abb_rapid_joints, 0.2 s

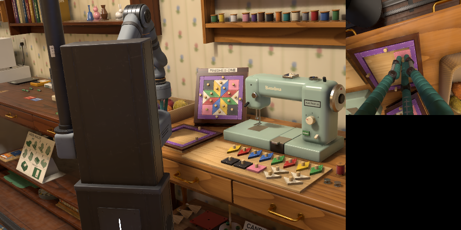R joints -42 50 42 110 -8 32 -12, 532 60 818, 1 0 -100, 6 100 0, 10. Torso joints 737. Base. Camera -1140 -462 1376, 93 26 -28, 25 -97 -8
MoveAbsJ [-42.4,49.9,42.2,110.2,-7.6,31.6,-12.5], vmax, fine, tool0;
g_MoveTo 10.4;
Set_torso [737.0];
Set_base [0.0,0.0,0.0];

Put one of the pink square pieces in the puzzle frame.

MoveAbsJ [-42.3,50.0,43.2,110.0,-7.4,30.7,-12.4], vmax, fine, tool0;
g_MoveTo 0.9;
Set_base [0.1,0.2,0.0];
